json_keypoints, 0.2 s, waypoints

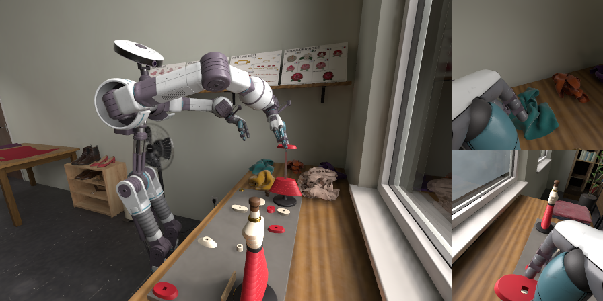R 787 -57 1139, 38 -10 -92, -26 -97 0, 25, tips 23 25 153, 23 85 155, 9 56 79. L 573 244 1123, 38 -9 -92, -24 -97 0, 43, tips 22 -14 153, 22 -101 155, 9 -54 93. Base. Camera 639 -1113 1378, -14 96 -25, 99 14 -4
{"right": {"points": [741.9, -44.4, 1249.2, 792.7, -35.5, 1138.6, 781.3, -78.5, 1138.8], "thumb": [22.9, 25.4, 153.2], "index": [22.5, 84.9, 154.7], "middle": [9.0, 55.7, 78.6]}, "left": {"points": [527.5, 254.8, 1233.8, 564.8, 213.2, 1123.0, 580.2, 274.5, 1123.2], "thumb": [21.7, -14.2, 153.2], "index": [21.6, -101.4, 154.6], "middle": [8.5, -54.4, 92.7]}, "base": [0.0, 0.0, 0.000]}

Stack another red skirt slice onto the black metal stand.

{"right": {"points": [741.8, -44.4, 1237.5, 790.7, -42.7, 1127.0, 783.1, -71.2, 1127.1], "thumb": [23.1, 35.3, 151.9], "index": [23.5, 75.7, 152.9], "middle": [9.0, 55.4, 78.7]}, "left": {"points": [527.3, 254.9, 1233.5, 564.7, 213.4, 1122.8, 580.0, 274.3, 1122.9], "thumb": [21.6, -14.3, 153.2], "index": [21.5, -101.1, 154.6], "middle": [8.5, -54.6, 92.3]}, "base": [-0.1, -0.1, 0.000]}
